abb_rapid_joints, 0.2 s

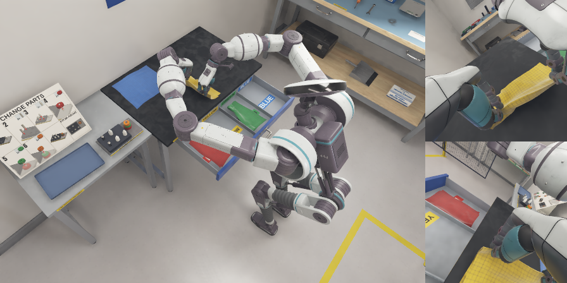R joints 130 34 -90 97 113 -59 -33, 727 42 902, 0 1 -100, -1 100 1, 0, tips 19 51 153, 29 65 156, 5 56 152. L joints 125 26 -81 63 115 -74 -55, 897 36 902, 0 -1 -100, 0 100 -1, 0, tips 21 -40 152, 31 -57 153, 7 -54 151. Torso joints 277. Base. Camera -5 928 2158, 31 -44 -84, -75 -66 7
T_ROB_R: MoveAbsJ [129.8,34.4,-90.2,97.0,112.6,-58.6,-33.2], vmax, fine, tool0;
T_ROB_R: g_MoveTo 0.0;
T_ROB_R: Set_thumb [19.5,50.7,153.5];
T_ROB_R: Set_index [28.9,64.8,155.5];
T_ROB_R: Set_middle [5.3,56.1,152.3];
T_ROB_L: MoveAbsJ [124.7,25.9,-81.3,63.2,115.3,-74.1,-55.4], vmax, fine, tool0;
T_ROB_L: g_MoveTo 0.0;
T_ROB_L: Set_thumb [21.5,-40.3,152.4];
T_ROB_L: Set_index [31.1,-57.2,153.1];
T_ROB_L: Set_middle [6.8,-54.5,151.5];
Set_torso [276.9];
Set_base [0.0,0.0,0.0];

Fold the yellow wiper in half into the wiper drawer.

T_ROB_R: MoveAbsJ [130.4,34.2,-89.6,96.8,113.0,-59.4,-32.9], vmax, fine, tool0;
T_ROB_R: Set_thumb [24.8,81.7,139.8];
T_ROB_R: Set_index [28.6,41.2,145.2];
T_ROB_R: Set_middle [6.8,50.8,149.6];
T_ROB_L: MoveAbsJ [125.4,25.9,-81.2,63.1,115.6,-74.7,-55.1], vmax, fine, tool0;
T_ROB_L: Set_thumb [24.7,-66.7,143.2];
T_ROB_L: Set_index [28.8,-40.7,145.0];
T_ROB_L: Set_middle [7.0,-51.4,148.9];
